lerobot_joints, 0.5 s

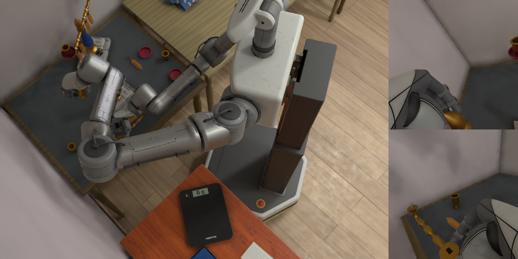R joints 30 1 -58 79 8 -40 78, 570 231 63, -11 66 -75, 99 16 0, 15, tips 15 29 134, 16 72 135, 7 47 70, -11 45 62. L joints 91 61 -94 120 55 -74 101, 668 183 355, 0 0 -100, -97 -25 0, 23, tips 15 -31 134, 25 -70 135, 7 -70 135, -11 -65 131. Torso joints 805. Base. Camera -29 705 1702, 17 -34 -92, -95 -31 -7
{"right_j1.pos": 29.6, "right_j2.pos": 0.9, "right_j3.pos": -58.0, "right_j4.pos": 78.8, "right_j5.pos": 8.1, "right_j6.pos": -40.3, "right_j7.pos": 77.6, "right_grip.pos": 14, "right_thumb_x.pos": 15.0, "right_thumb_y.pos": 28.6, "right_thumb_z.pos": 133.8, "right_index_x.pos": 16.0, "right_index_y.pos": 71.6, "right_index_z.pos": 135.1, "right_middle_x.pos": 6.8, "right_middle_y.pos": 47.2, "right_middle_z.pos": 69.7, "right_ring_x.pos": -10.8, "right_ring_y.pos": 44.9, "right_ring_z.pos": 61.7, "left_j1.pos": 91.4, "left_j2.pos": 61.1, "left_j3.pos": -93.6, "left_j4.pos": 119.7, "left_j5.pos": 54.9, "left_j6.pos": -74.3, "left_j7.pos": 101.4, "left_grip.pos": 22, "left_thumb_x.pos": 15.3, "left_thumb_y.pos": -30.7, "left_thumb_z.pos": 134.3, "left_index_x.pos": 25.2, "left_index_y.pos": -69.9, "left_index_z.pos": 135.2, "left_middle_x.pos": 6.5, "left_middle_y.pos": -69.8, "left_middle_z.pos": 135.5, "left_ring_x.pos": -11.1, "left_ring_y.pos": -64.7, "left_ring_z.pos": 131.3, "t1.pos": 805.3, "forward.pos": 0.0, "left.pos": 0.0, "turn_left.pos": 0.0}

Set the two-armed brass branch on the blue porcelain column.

{"right_j1.pos": 37.1, "right_j2.pos": 9.8, "right_j3.pos": -54.4, "right_j4.pos": 93.5, "right_j5.pos": 19.4, "right_j6.pos": -51.8, "right_j7.pos": 77.1, "right_grip.pos": 0, "right_thumb_x.pos": 18.0, "right_thumb_y.pos": 57.7, "right_thumb_z.pos": 123.8, "right_index_x.pos": 21.0, "right_index_y.pos": 41.7, "right_index_z.pos": 123.1, "right_middle_x.pos": 6.8, "right_middle_y.pos": 48.6, "right_middle_z.pos": 67.8, "right_ring_x.pos": -10.8, "right_ring_y.pos": 46.3, "right_ring_z.pos": 60.2, "left_j1.pos": 91.4, "left_j2.pos": 61.1, "left_j3.pos": -93.6, "left_j4.pos": 119.8, "left_j5.pos": 54.9, "left_j6.pos": -74.3, "left_j7.pos": 101.5, "left_grip.pos": 8, "left_thumb_x.pos": 15.3, "left_thumb_y.pos": -45.7, "left_thumb_z.pos": 130.3, "left_index_x.pos": 23.9, "left_index_y.pos": -60.7, "left_index_z.pos": 132.4, "left_middle_x.pos": 6.4, "left_middle_y.pos": -64.9, "left_middle_z.pos": 133.7, "left_ring_x.pos": -11.1, "left_ring_y.pos": -65.1, "left_ring_z.pos": 131.3, "t1.pos": 805.5, "forward.pos": -0.1, "left.pos": 0.0, "turn_left.pos": 0.0}
